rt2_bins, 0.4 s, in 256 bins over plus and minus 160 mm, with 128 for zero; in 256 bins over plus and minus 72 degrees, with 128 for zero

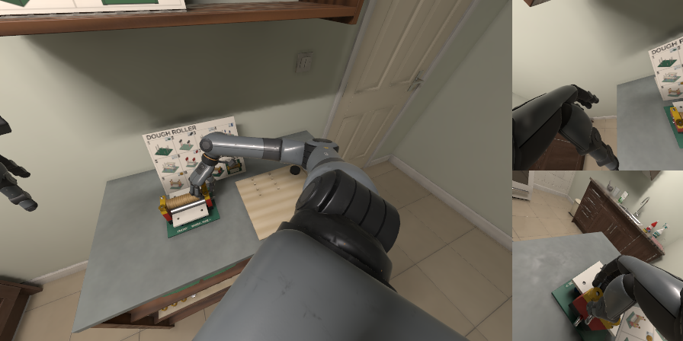R 517 -272 131, 1 0 -100, 17 99 0, 29, tips 17 24 123, 26 70 125, 6 70 124, -13 40 66. L 604 58 431, 0 0 -100, -100 0 0, 96, tips 17 13 122, 29 -106 123, 6 -107 125, -18 -107 121. Base. Head -53 47. Camera 98 -64 711, 41 -54 -73, -80 -61 0

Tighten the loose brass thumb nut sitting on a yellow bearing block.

0 129 128 128 127 128 209 179 128 128 128 128 128 128 128 128 128 128 128 128 128 128 128 128 128 128 0 128 128 128 128 128 128 128 128 128 128 128 128 128 128 128 128 128
